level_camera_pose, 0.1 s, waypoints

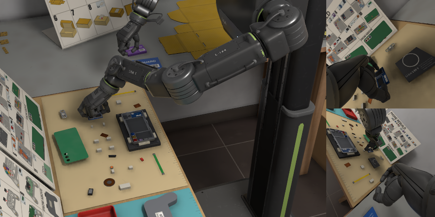R -121 956 1554, 0 100 0, -78 0 -63, 7, tips 15 25 91, 15 54 91, 6 36 62, -8 34 55, -18 33 50. L -227 1055 1325, 0 100 0, 94 0 34, 27, tips 13 -13 91, 13 -67 91, 5 -37 56, -8 -35 50, -18 -34 45. Base. Camera 1084, 0 61 79, 100 0 0
R470739639500600500422500437007t500500500i500500500m500500500r500500500l500500500 L443764581500600500594500534027t500500500i500500500m500500500r500500500l500500500 B500500500

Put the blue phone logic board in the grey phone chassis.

Rl500500499 L451761570500600499594501533012t500497499i500503499
